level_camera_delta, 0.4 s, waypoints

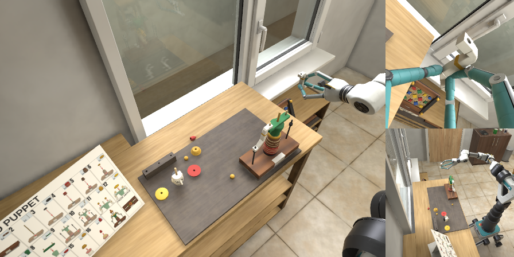R 401 714 820, -34 45 83, 78 -35 51, 5, tips 0 -19 198, 4 2 200, -3 2 200. Base. Camera 950, -5 76 65, 100 7 0

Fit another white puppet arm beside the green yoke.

R501501499500500500516t500517495i474486486m525485486 B440562500
